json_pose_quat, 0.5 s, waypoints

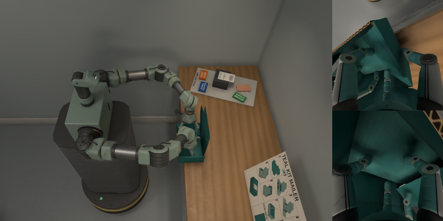R 587 -52 875, 21 17 -96, -15 98 14, 81, tips 0 -49 147, 43 25 147, -42 24 147. L 568 60 905, 1 -20 -98, -5 98 -20, 66, tips 0 40 146, 36 -21 147, -36 -22 147. Base. Camera 438 -803 2356, -1 57 -82, 100 1 0
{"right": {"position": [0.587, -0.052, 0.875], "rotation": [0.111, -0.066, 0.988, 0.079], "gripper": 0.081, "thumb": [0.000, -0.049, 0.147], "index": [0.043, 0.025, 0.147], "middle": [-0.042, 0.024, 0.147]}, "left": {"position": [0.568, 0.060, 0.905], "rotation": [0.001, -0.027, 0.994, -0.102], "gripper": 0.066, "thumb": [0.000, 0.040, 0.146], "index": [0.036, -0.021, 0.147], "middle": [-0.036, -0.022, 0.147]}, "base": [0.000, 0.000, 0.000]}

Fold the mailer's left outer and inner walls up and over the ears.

{"right": {"position": [0.587, -0.054, 0.867], "rotation": [0.116, -0.065, 0.988, 0.079], "gripper": 0.084, "index": [0.046, 0.022, 0.148], "middle": [-0.042, 0.025, 0.146]}, "left": {"position": [0.568, 0.066, 0.881], "rotation": [0.001, -0.027, 1.000, -0.001], "gripper": 0.056, "thumb": [0.000, 0.041, 0.147], "index": [0.029, -0.016, 0.147], "middle": [-0.028, -0.016, 0.147]}}
